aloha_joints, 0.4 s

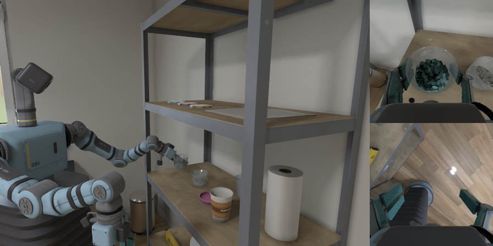R joints 68 0 46 0 -114 0, 552 -212 49, 0 0 -100, 0 -100 0, 120. L joints 24 43 102 0 -93 50, 466 552 88, 44 67 -59, 83 -55 -1, 83. Torso joints 374. Camera 894 -649 525, -31 93 -17, 95 32 0
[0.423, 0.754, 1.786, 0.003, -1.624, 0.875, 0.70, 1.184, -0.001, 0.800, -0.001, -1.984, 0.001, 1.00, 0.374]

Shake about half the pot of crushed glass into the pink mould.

[0.598, 0.672, 1.760, 0.114, -1.582, 0.564, 0.67, 1.184, 0.000, 0.798, 0.001, -1.983, 0.000, 1.00, 0.374]
